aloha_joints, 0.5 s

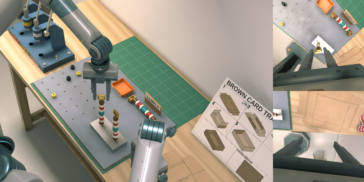R joints 111 73 -88 116 -74 108 -135, 463 -440 272, 0 0 -100, 0 -100 0, 128. L joints 130 8 -124 102 -52 61 126, 542 -9 221, 1 0 -100, 82 -57 1, 40. Torso joints 673. Base. Camera -8 -986 1480, 40 54 -74, 84 -54 5
[2.261, 0.145, -2.167, 1.774, -0.914, 1.066, 2.205, 0.32, 1.946, 1.282, -1.532, 2.024, -1.293, 1.877, -2.355, 1.00, 0.673, 0.000, 0.000, 0.000]

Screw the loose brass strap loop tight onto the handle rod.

[2.253, 0.150, -2.157, 1.771, -0.921, 1.078, 2.157, 0.00, 1.946, 1.282, -1.532, 2.024, -1.293, 1.877, -2.355, 1.00, 0.673, 0.000, 0.000, 0.000]
